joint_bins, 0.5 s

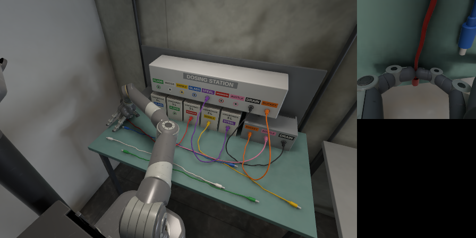R joints -17 93 99 56 -117 89 -126, 577 614 826, 1 38 -93, -99 14 5, 0, tips 0 -14 158, 30 122 159, 0 8 161, -30 124 158. Torso joints 677. Base. Camera -73 -213 1648, 65 40 -65, 50 -86 -2

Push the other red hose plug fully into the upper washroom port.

128 128 128 128 128 128 128 0 128 136 121 128 120 135 128 117 117 128 119 134 128 128 128 128
